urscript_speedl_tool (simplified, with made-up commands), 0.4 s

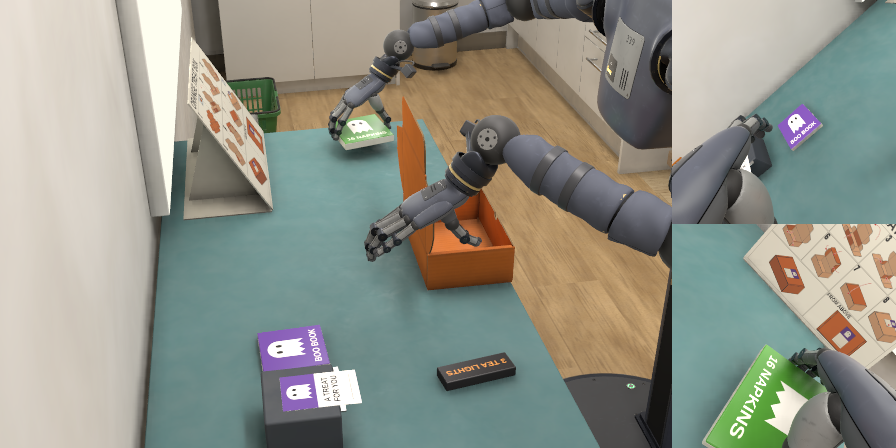R 26 904 2014, 0 100 1, -94 0 -35, 96, tips 16 -19 119, 21 116 119, 4 114 121, -13 114 118, -28 106 101. L 107 764 1229, 0 100 0, 100 0 6, 96, tips 15 37 106, 21 -129 107, 4 -130 108, -13 -131 104, -30 -123 86. Base. Camera 952, -2 50 87, 100 4 0

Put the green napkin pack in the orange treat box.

right: speedl(in_tool([0.194, -0.070, -0.050, 0.00, 0.00, -0.49]), a=5)
right: rq_move(0)
right: set_thumb([0.000, 0.000, 0.000])
right: set_index([0.000, 0.000, 0.000])
right: set_middle([0.000, 0.000, 0.000])
right: set_ring([0.000, 0.000, 0.000])
right: set_little([0.000, 0.000, 0.000])
left: speedl(in_tool([0.000, 0.000, 0.000, 0.00, 0.00, 0.00]), a=5)
left: rq_move(0)
left: set_thumb([0.000, 0.000, 0.000])
left: set_index([0.000, 0.000, 0.000])
left: set_middle([0.000, 0.000, 0.000])
left: set_ring([0.000, 0.000, 0.000])
left: set_little([0.000, 0.000, 0.000])
set_base([0.000, 0.000, 0.000])
